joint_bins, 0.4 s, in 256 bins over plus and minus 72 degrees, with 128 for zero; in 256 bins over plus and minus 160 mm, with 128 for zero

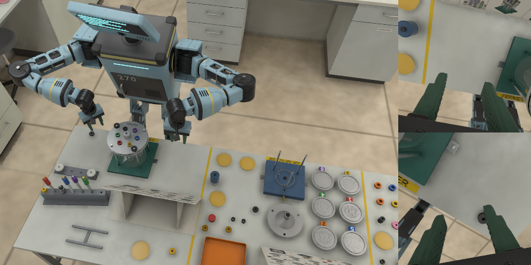R joints 108 49 -110 139 79 -76 44, 292 -183 168, -1 1 -100, 74 -68 -1, 48. L joints 127 62 -102 121 -78 91 -121, 389 283 314, 0 0 -100, 0 -100 0, 45. Torso joints 487. Base. Camera 1203 547 1539, -58 -12 -81, -21 98 0

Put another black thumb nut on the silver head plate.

116 142 108 130 99 139 95 111 128 128 128 128 128 128 128 104 128 128 128 128
